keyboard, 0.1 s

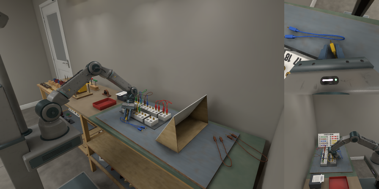R -144 599 1036, -21 78 -59, -93 3 37, 27. Base. Camera 629, -1 36 93, 100 4 0

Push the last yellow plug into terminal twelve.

> x27
